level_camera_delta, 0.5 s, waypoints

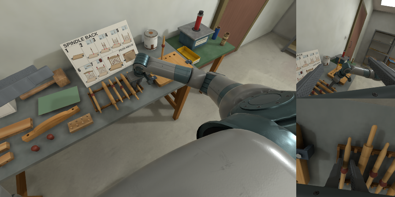R -76 679 575, -18 94 29, -85 0 -52, 22. L -279 249 252, 58 7 81, 75 -44 -50, 128. Base. Camera 706, 0 83 56, 100 0 0

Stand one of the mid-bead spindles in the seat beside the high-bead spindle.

R500475500499501501478 L500500500500500500500 B500500500
